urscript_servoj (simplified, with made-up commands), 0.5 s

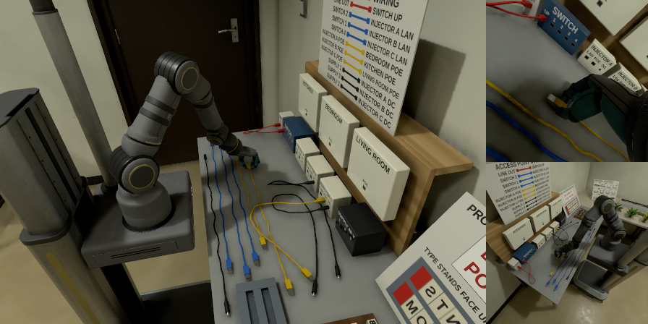R joints -29 35 17 122 -111 29 148, 397 277 763, 0 14 -99, 100 0 0, 10, tips 12 27 104, 20 50 106, 5 51 105. Torso joints 496. Base. Camera 259 -663 1455, 10 81 -58, 98 -17 -7
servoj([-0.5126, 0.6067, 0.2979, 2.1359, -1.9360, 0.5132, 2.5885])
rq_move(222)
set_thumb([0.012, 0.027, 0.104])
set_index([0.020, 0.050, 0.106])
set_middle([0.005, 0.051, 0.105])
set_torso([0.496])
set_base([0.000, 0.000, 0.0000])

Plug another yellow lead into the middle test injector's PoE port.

servoj([-0.5195, 0.5597, 0.3010, 2.1419, -1.8375, 0.5081, 2.5156])
rq_move(255)
set_thumb([0.014, 0.044, 0.098])
set_index([0.019, 0.041, 0.102])
set_middle([0.005, 0.043, 0.101])
set_base([0.000, 0.000, 0.0001])
